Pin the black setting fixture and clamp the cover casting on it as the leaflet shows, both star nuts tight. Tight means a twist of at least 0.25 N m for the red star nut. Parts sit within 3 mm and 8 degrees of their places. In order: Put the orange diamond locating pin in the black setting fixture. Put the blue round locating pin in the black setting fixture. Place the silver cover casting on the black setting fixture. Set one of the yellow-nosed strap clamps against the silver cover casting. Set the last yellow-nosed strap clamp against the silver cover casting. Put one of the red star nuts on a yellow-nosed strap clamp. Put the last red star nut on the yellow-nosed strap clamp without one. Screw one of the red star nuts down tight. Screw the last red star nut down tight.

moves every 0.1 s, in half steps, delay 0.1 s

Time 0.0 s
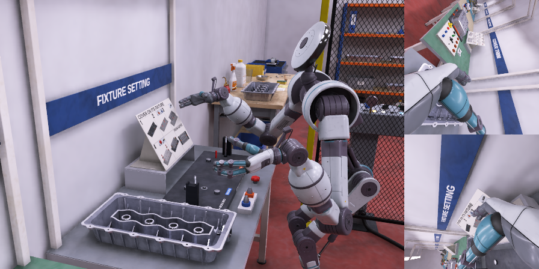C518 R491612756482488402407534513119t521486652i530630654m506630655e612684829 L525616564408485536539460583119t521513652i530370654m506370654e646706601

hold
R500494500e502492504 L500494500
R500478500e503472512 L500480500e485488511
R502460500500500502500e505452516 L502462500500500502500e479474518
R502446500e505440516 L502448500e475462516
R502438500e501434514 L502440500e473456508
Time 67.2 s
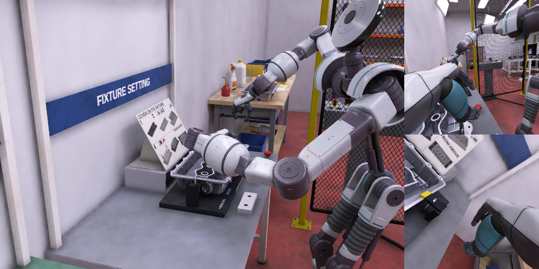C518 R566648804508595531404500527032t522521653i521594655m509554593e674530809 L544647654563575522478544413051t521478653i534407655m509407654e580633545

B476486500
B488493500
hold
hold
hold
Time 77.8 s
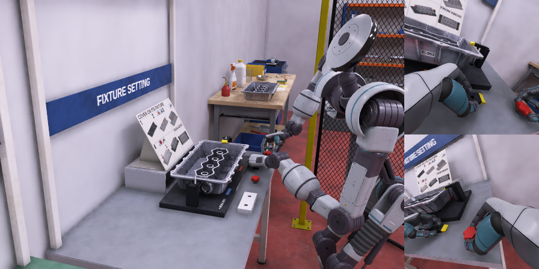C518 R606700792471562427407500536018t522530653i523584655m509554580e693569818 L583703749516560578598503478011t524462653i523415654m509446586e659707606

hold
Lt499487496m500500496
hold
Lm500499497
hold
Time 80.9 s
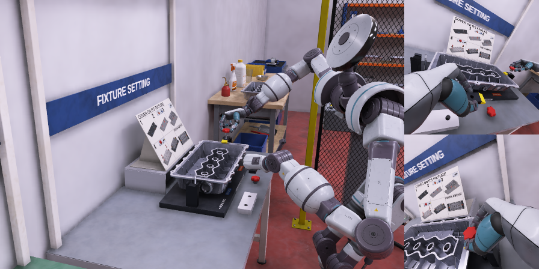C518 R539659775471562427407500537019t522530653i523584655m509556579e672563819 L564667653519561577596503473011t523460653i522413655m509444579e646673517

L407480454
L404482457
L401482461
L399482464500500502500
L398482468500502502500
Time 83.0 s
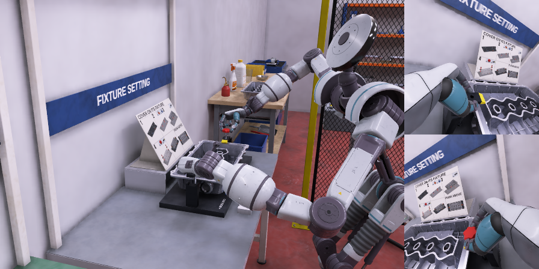C518 R539659775471562427407500537019t522530653i523584655m509556579e672563819 L496661629520561576596504472011t523460653i522413655m509444579e608660528

L513512498496494501500
L506514499
L502516500
L500516500t503489497i502514497
hold
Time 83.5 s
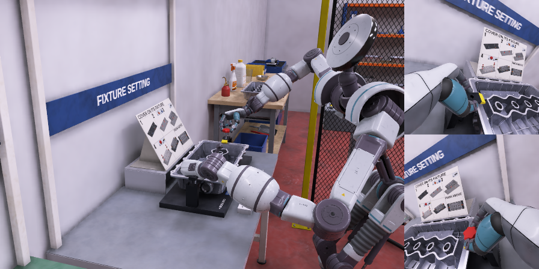C518 R539659775471562427407500537019t522530653i523584655m509556579e672563819 L498666629518563575597503475011t523460653i522413655m509444579e611661526

hold
hold
hold
L502508500
L502516500
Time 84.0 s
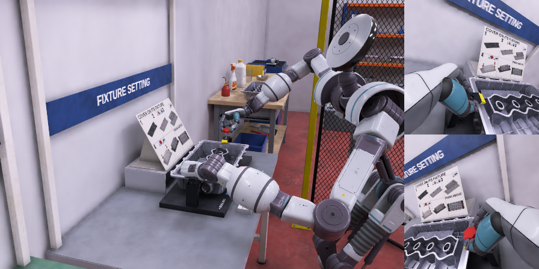C518 R539659775471562427407500537019t522530653i523584655m509556579e672563819 L498667629518563575597503475011t524460653i522413655m509444579e611662526

L500522500e503502496
L500520500e503502496
L502512498
hold
hold
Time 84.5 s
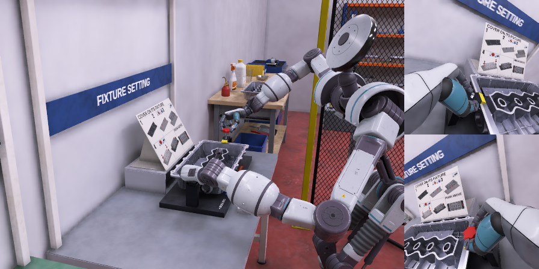C518 R539659775471562427407500537019t522530653i523584655m509556579e672563819 L498671629518563575597503475011t524460653i522413655m509444579e612663526

R500506500 Lt501492498i501510498
R500514500 Lt500497499i500504499
R500516500 L500498500t500501500i500499500
R500514502
R500514500 Lt501501500i500499500
R500512500
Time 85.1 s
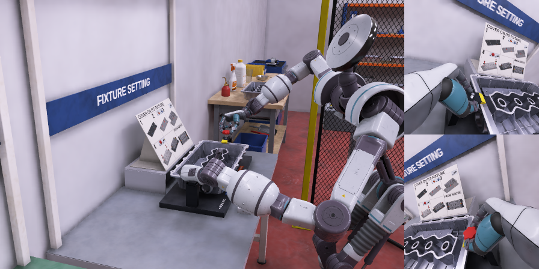C518 R539662775471562427407500537019t522530653i523584655m509556579e671566820 L498671629518563575597503475014t523462653i522412655m509444579e612663526

R502506500500504500500 Lt501503500i500497500
R502500502500506500500 Lt499510500i499493500m500501504
R502502500502508500500 Lt498515500i499491500m500501508
R502500500502508500500 Lt498516501i500490500m500502509
R502500502500508500500 Lt498513500i500493500m500500509
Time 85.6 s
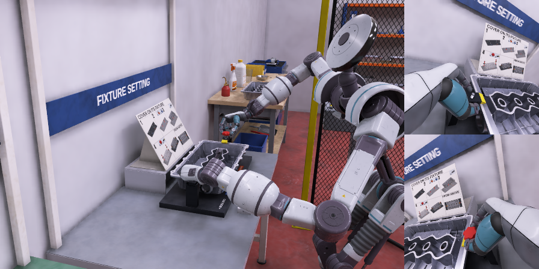C518 R539664775468562428408500540019t522530653i523583655m509556579e673569820 L498671628518563575597503475025t523470653i521405655m509445583e612663526

R502502502500508500500 Lm500500506
R502500500500508500500 Li500500499m500499504
R502500502500508500500 Li500502500
R502500502500508500500
R502500500500508500500
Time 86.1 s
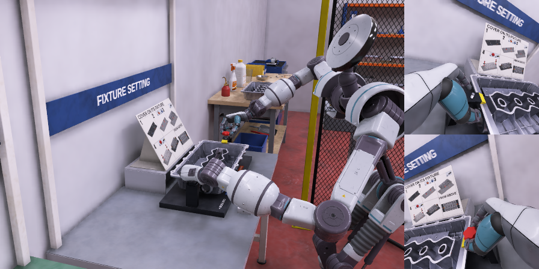C518 R540664775463562431411500547020t522530653i523583655m509556579e679575821 L498671628518563575597503475041t521483653i522399654m509446592e612663526

R502500500500508500500 L500496500i500501500
R504500503500508500500 L500494498
R502500500500508500500 L500492498
R502502500500510500500 L498492498
R502502500500510500500 L498492498
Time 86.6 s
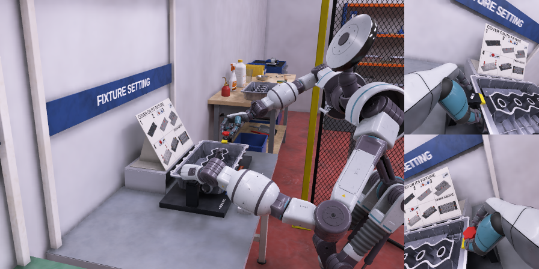C518 R540664775458562433415500553019t522530653i523584655m509556579e686585821 L498670628518563575597503475040t521483653i522401655m509445592e612662526

R502500500500508500500 L498492498
R502502500500508500500 L498492498
R502502500500508500500 L498494498
R502500498500510500500 L500494498
R502502498500516498500e513524496 L510486504
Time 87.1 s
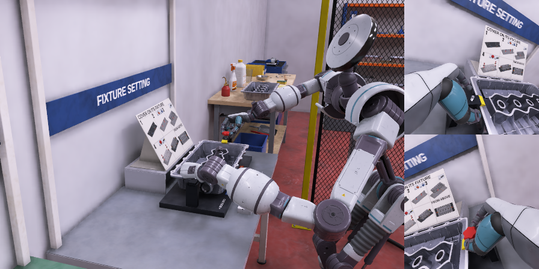C518 R540664775453562437420500559019t522530653i523584655m509556579e692594820 L498668628518563575597503475040t521483653i522401655m509445592e611661526

R505502497500524498500e515532494 L525472510e501498494
R505502497500526500500e513532494 L541470519e513494484
R502500498500516502500 L562482539
R500500500500506500500 L578494556500500498500
L585500561
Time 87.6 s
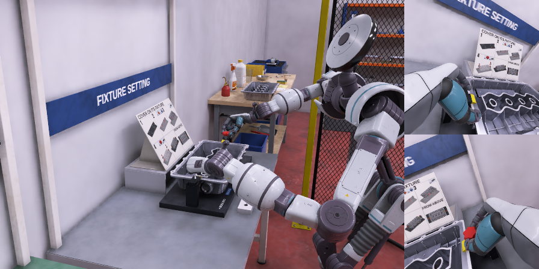C518 R540664775443562446431499572019t522530653i523584655m509556579e695602819 L506662632517564575597503475040t521483653i522401655m509445592e614661522

L585500559
L585500559
L585500561502500498500
L583500561
L583504561500502498500
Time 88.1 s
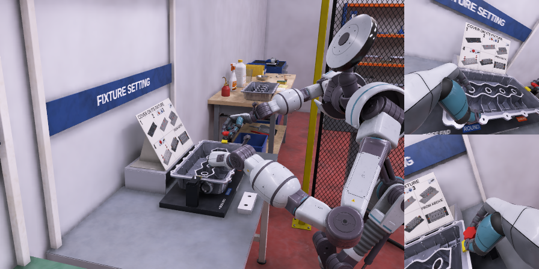C518 R540664775443562446431500573019t522530653i523584655m509556579e695602819 L529662648517563576597502476040t521483653i522401655m509445592e622667522

L583510559500502498500
L583520559
L582528557500500498500
R500502500 L578538554501500496500
L574548553e542540527
